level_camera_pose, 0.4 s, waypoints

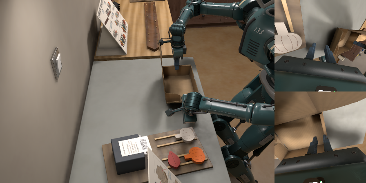R 165 849 1276, 1 100 0, 0 0 100, 20. L 164 853 913, -3 80 59, -1 -59 80, 30. Base. Camera 927, -3 62 78, 100 5 0
R541712569501600500500500600020 L541713478497580559499441580030 B500500500

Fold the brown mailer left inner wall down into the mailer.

R541714569501600500499500600020 L543714486498581559500441581030
